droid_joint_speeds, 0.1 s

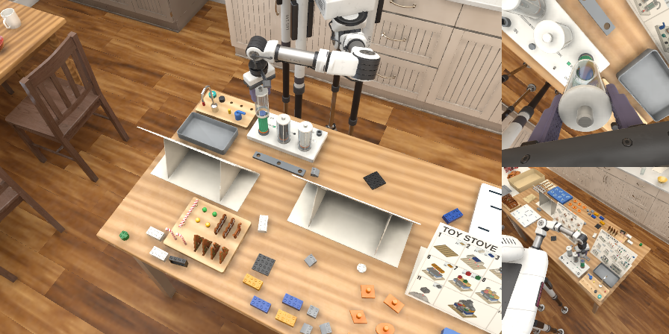R joints 7 112 78 109 65 94 -139, 418 -401 1100, -1 1 -100, 34 -94 -1, 55. Torso joints 662. Base. Camera 1521 -589 2249, -56 6 -82, 21 97 -8

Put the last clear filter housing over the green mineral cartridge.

[0.00, -0.12, 0.19, 0.14, 0.17, -0.17, -0.04, 0.59, 0.000, 0.000, 0.000, 0.00]
